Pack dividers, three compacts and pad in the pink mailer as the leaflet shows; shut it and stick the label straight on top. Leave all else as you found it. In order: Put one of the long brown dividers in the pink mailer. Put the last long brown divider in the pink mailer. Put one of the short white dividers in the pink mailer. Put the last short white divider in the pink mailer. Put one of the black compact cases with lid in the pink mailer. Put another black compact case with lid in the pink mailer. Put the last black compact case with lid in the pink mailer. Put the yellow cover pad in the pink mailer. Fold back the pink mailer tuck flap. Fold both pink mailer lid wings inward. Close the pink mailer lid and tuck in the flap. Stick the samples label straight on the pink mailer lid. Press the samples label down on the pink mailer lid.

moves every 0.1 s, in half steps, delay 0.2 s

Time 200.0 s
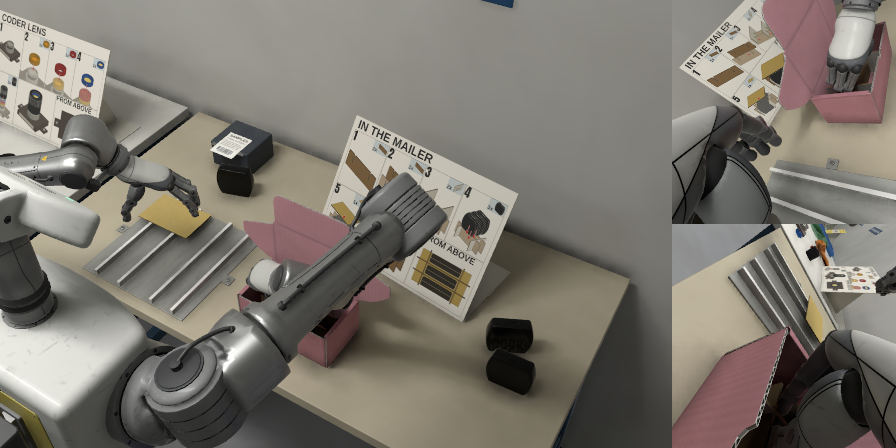C543 R467799512520591537421493560004t516536634i517564636m507548576r489544570e523687450 L407767540500600500402500479104t508518628i525379630m506380631r489379627e298729517

Ri500499500m500500502
Rm500500502
hold
hold
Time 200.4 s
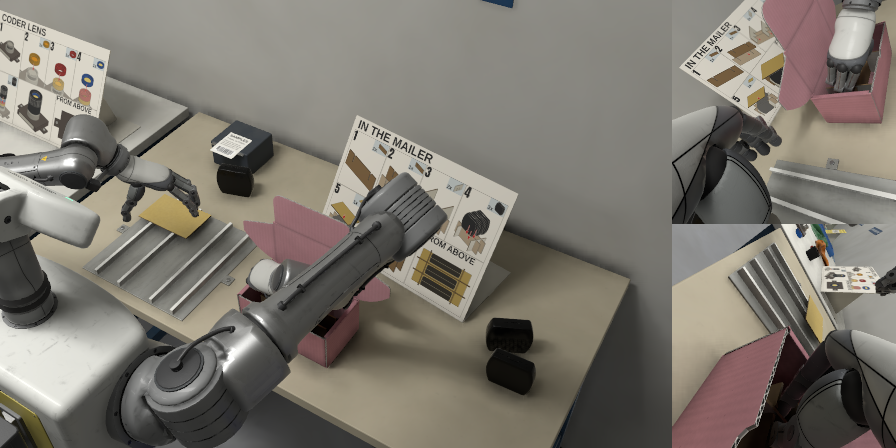C543 R467799512520591537421493560000t517539634i517562636m506547579r489544571e523687450 L407767540500600500402500479104t508518628i525379630m506380631r489379627e298729517

R501494497t500498500i500502500
R501490497t500497500i500503500
R501488497
R501488497
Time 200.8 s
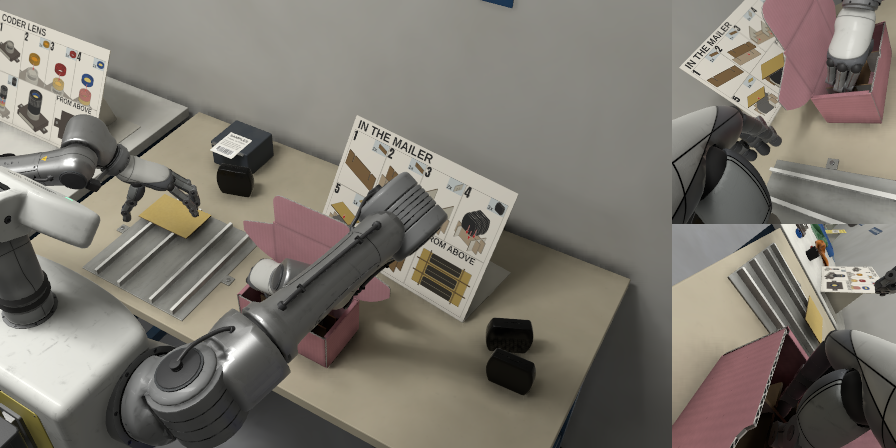C543 R467799512520591537421493560001t516538634i517562636m506547580r489544571e523687450 L407767540500600500402500479104t508518628i525379630m506380631r489379627e298729517

R501484497
R499476498
R498464497
R498452494
